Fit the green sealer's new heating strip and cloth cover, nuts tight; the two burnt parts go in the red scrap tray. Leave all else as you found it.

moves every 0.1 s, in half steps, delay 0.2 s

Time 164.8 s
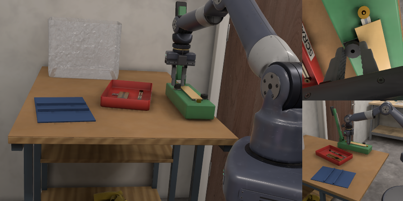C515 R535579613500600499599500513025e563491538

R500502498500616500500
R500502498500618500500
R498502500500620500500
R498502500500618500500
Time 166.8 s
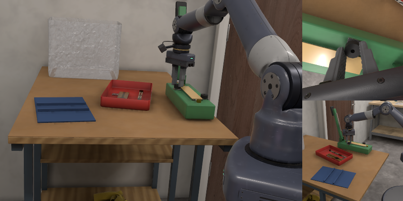C515 R535580612500600500447500585025e563491538

R500502500502618500500
R500502500502618500500
R500502500502618500500
R500502500502612500500
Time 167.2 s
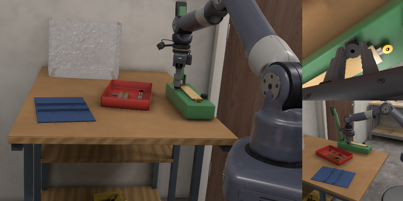C515 R535580612500600500543500590025e563491538

R500502500502570500500
hold
hold
hold
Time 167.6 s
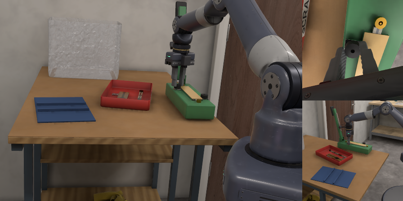C515 R535580612500600500583500556025e563491538

R500502500500502500510
R500502500500502500509
hold
hold
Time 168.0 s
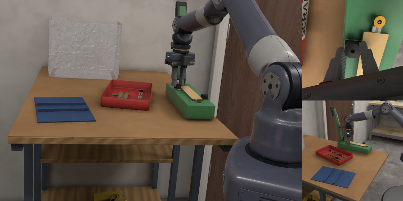C515 R535580613500600499584501555034e563491538

R500498498500472500500
R500498498500426500500
R500498498500394500500
R500498498500384500500
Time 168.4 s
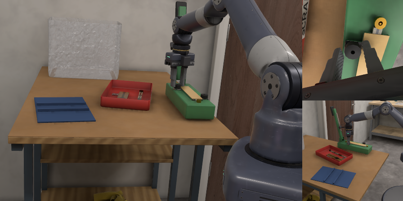C515 R535580613500600499574500568034e563491538

R500498498500382500500
R502498499500382500500
R502498499500380500500
R500498498500382500500
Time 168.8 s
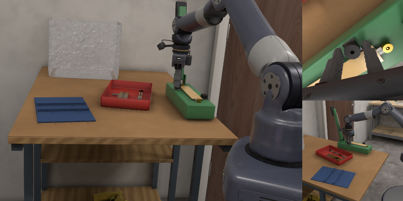C515 R535580613500600500496500600034e563491538

R500498498500384500500
R500498498500384500500
R500498498500384500500
R500498498500382500500
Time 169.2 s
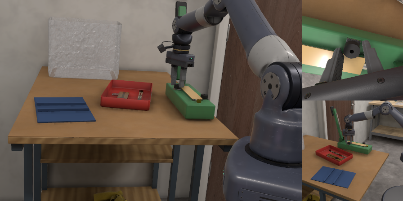C515 R535580613500600500419500558034e563491538

R500498498500380500500
R502498499500384498500
R502498499500382498500
R500498498498384500500
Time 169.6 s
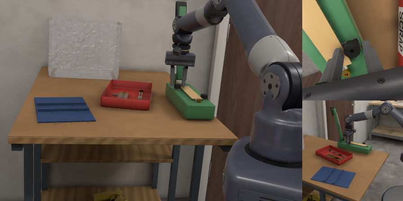C515 R535580613500600500404500473034e563491538

R500498498498382500500
R500498498500382500500
R500498498500384500500
R500498498500384500500
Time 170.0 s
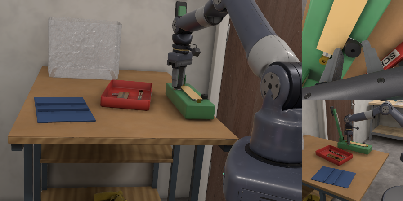C515 R535580613500600500461500408034e563491538

R500498498500384500500
R500498498500382500500
R500498498500380500500
R500498498500382500500
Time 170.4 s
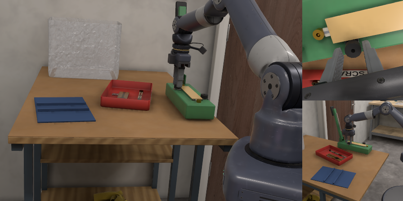C515 R535580612500600500547500412034e563491538

R500498498500384500500
R500498498500384500500
R500498498500410500500
R500498498500456500500
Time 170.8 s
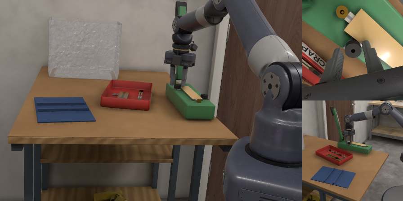C515 R535580612500600500598500482034e563491538

hold
hold
R502498500500502500466
hold
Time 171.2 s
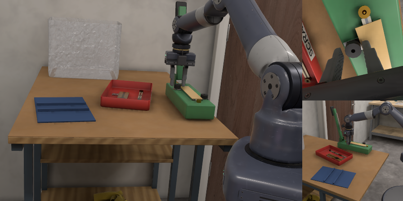C515 R535580612500600499599500512034e563491538

hold
hold
R500498498502508500500
R500498498502548500500
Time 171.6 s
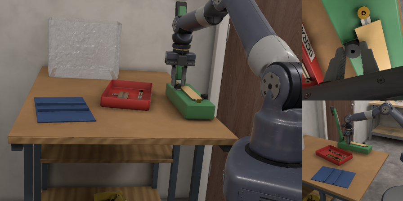C515 R535580613500600499599500512026e563491538

R500498498500594500500
R500498498500614500500
R499498498502616500500
R499498498502618500500
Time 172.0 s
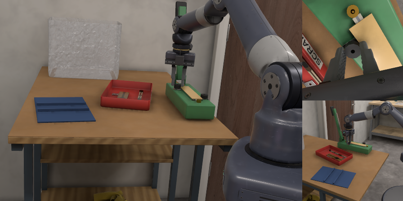C515 R535580613500600500594500465026e563491538

R499498498500616500500
R498498500501620502500
R498498500501620502500
R498498500502616500500
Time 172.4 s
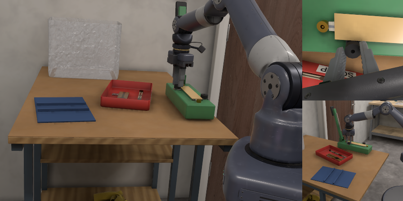C515 R535580612501600499531499405026e563491538

R498498500502616500500
R498498501502618500500
R498498501502616500500
R498498501504616501500
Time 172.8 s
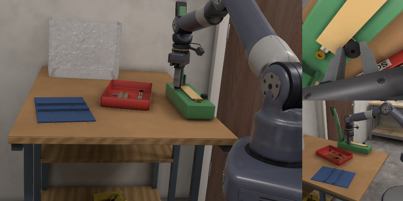C515 R535580612500600499444499417026e563491538

R498498501504618501500
R500498502502618500500
R500498502502616500500
R500498502502616499500
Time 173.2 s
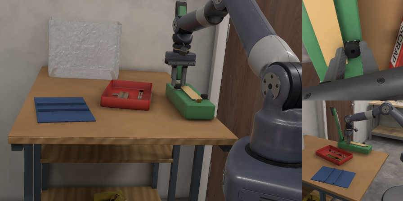C515 R535580612500600499400500491026e563491538

R500498502502618499500
R500498502502620500500
R501498502502620500500
R501498502502616500500
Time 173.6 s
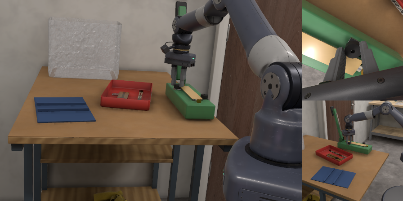C515 R535580612500600499431500572026e563491538

R502498500502618500500
R502498500502618500500
R502498500502616500500
R502498500502618500500
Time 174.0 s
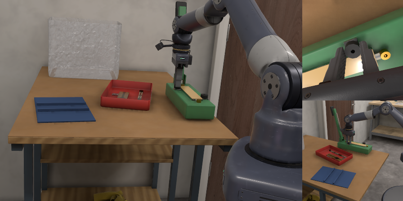C515 R535580612500600499524501597026e563491538

R502498499502610499500
R502498499500566498500
R500498498500526498500
hold
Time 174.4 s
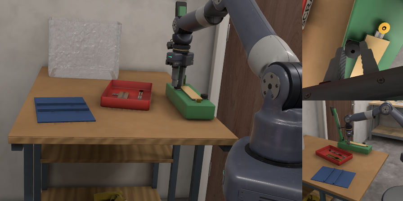C515 R535580613500600500581501558026e563491538

hold
R500498498500498500510
R500498498500498500508
hold
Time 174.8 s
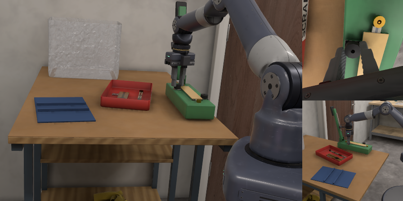C515 R535580613500600499584501554026e563491538

hold
R502498499502492499500
R502498499500450500500
R500498498500406500500
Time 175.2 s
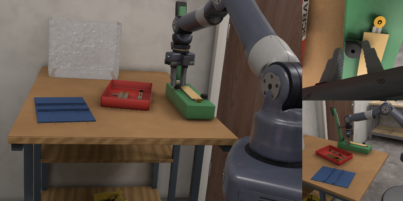C515 R535580613500600500582500557034e563491538

R500500498500388500500
R500498498500382500500
R500498498500382500500
R500498498500382500500
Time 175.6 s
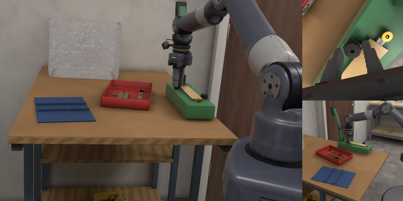C515 R535580612500600500529500596034e563491538

R500498498500382500500
R500498498500384500500
R500498498500380500500
R500500498500380500500
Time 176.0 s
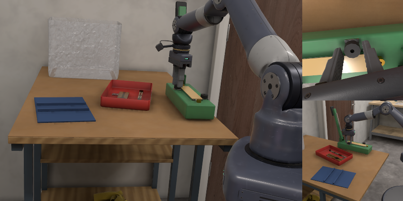C515 R535580612500600500443500582034e563491538

R502500499500382498500
R502498499500384498500
R500498498498382500500
R500498500498382500500
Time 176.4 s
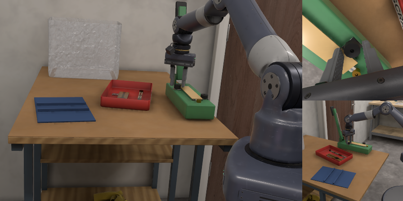C515 R535580612500600500400500495034e563491538

R500498500500382500500
R500498498500382500500
R500498498500382500500
R500498498500382500500
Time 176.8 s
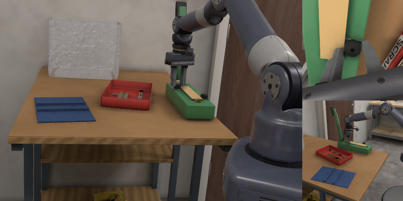C515 R535580613500600500442500419034e563491538

R500498498500382500500
R500498498500382498500
R500498498500382498500
R500498498500382500500
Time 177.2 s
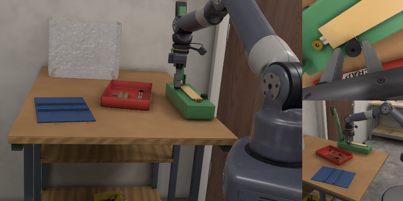C515 R535580613500600500516500401034e563491538

R502498499500382500500
R502498499500384500500
R500500498500384500500
R500500498500392500500
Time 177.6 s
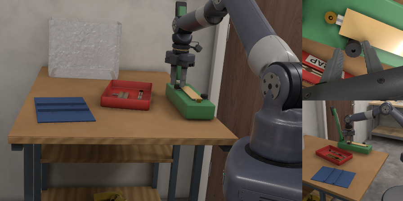C515 R535580613500600500588500452034e563491538

R500498498500432500500
R500498498500476500500
R500498498500496500500
hold
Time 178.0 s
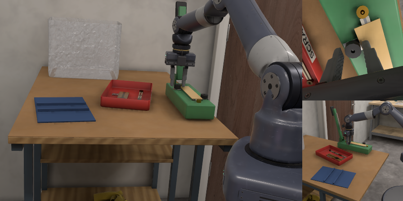C515 R535580613500600500599500513034e563491538

R500498498500500500466
hold
hold
hold
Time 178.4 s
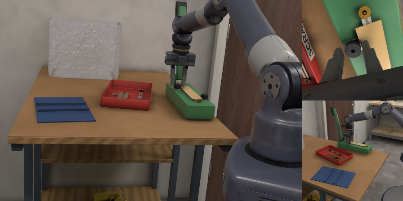C515 R535580612500600500599500513025e563491538

R500498498500508500500
R500498498500550500500
R500498498500594500500
R500498498502614500500
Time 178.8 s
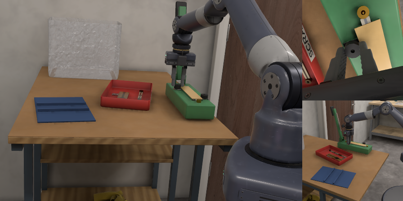C515 R535580613500600500600500497024e563491538

R500498498502616500500
R500498500500618500500
R498498500500618500500
R498498500502618500500
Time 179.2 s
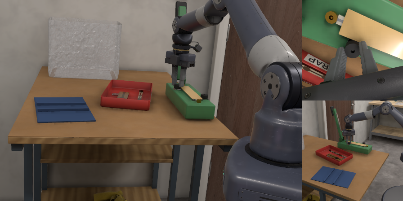C515 R535580612500600500562500421024e563491538

R498498500502618500500
R498498500502618500500
R498498500502616500500
R498498500502618500500
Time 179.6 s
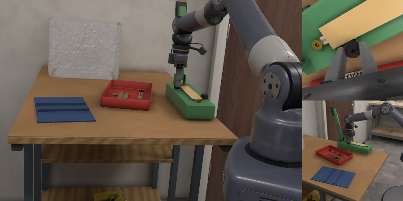C515 R535580612501600499477499403024e563491538

R498498500502618500500
R500498502504618501500
R500498502504618501500
R500498502502616500500
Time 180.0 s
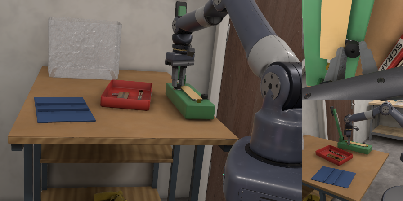C515 R535580612500600499405500468024e563491538

R500498502502618500500
R500498502502620500500
R500498502502620500500
R500498500502618499500
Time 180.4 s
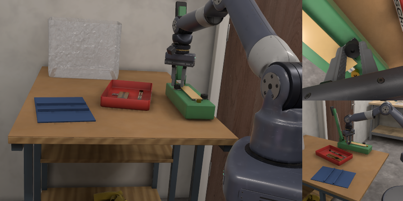C515 R535580612500600499411500545024e563491538

R500498500502616499500
R500498500502618500500
R500498500502616500500
R500498500502618500500
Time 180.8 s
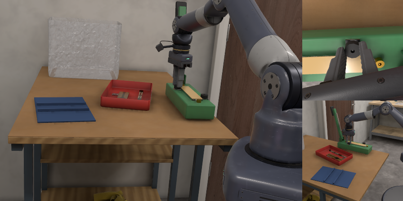C515 R535580612500600499490501599024e563491538

R500498500502618500500
R500498500502618500500
R500498500502612500500
R500498500502570499500
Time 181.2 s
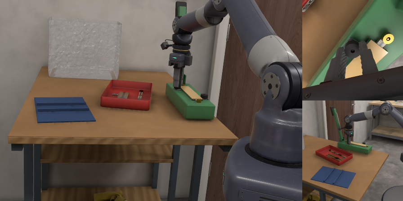C515 R535580612500600499563501578024e563491538

R500498500502522499500
hold
hold
R500498498502500500510
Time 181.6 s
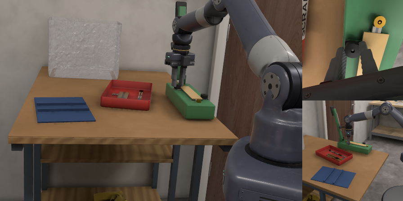C515 R535580612500600499584500555024e563491538

hold
hold
hold
R500498498500474500500
R500498500500426500500
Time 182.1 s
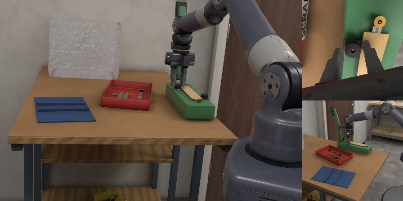C515 R535580612500600500584500555034e563491538

R502500500500394500500
R502500499500382498500
R500498498500384498500
R500498498498382500500
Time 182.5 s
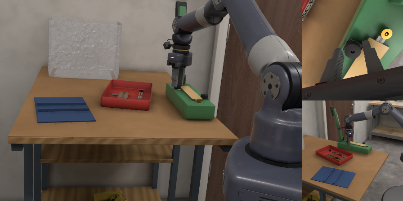C515 R535580613500600500539500592034e563491538

R500498498498382500500
R500498498500382500500
R500498498500382500500
R502498499500384500500
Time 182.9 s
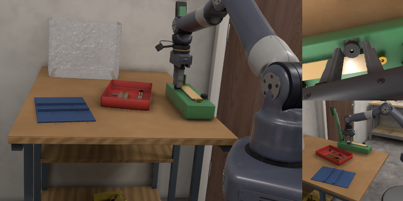C515 R535580613500600500452500588034e563491538

R502498499500382500500
R500498498498384500500
R500500498498384500500
R500500498500384500500
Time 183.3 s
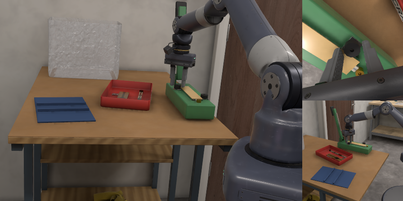C515 R535580613500600500401500517034e563491538

R500498498500382500500
R500496498500382500500
R500498498500384500500
R500498498500384500500
